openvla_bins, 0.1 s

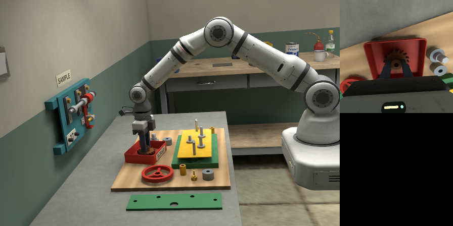R -96 137 1430, 8 95 29, 31 -30 90, 29. Base. Camera 589, -8 -95 -29

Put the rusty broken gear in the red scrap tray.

128 130 128 128 128 128 0 128 128 128
